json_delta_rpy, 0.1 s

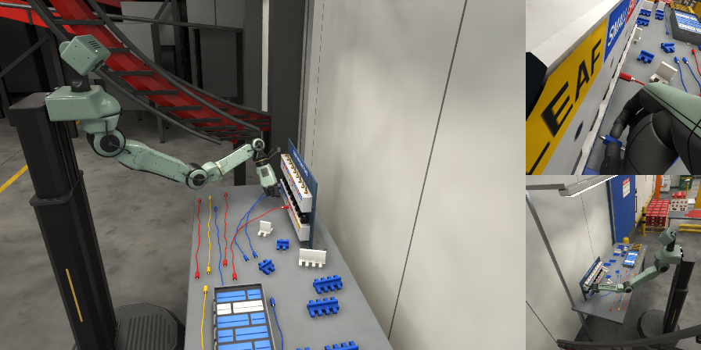R 786 158 56, 38 13 -92, -13 -97 -20, 0, tips 22 41 129, 25 67 131, 8 53 81, -13 49 72. Base. Camera 387 -1327 885, 19 88 -43, 98 -21 1

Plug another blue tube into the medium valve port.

{"arm": {"position": {"x": -8.2, "y": 7.0, "z": -0.2}, "rotation": {"roll": -1.1, "pitch": 0.4, "yaw": 3.7}}}
